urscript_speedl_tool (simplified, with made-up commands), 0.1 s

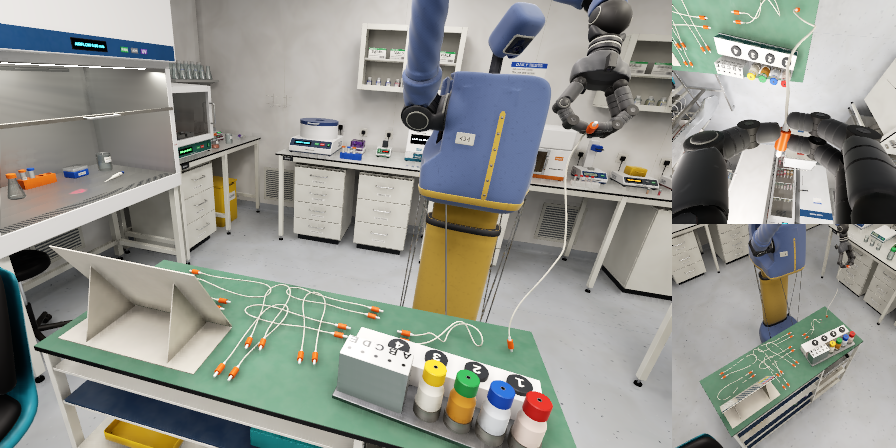R 544 80 781, -19 87 -46, 96 7 -25, 6, tips 0 -15 158, 15 12 161, -15 14 161. Base. Camera 718, 2 38 92, 100 -6 0

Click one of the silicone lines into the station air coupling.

speedl(in_tool([0.122, -0.091, 0.145, -0.13, 0.11, 0.06]), a=5)
rq_move(255)
set_thumb([0.000, 0.000, 0.000])
set_index([0.000, 0.000, 0.000])
set_middle([0.000, 0.000, 0.000])
set_base([0.000, 0.000, 0.00])
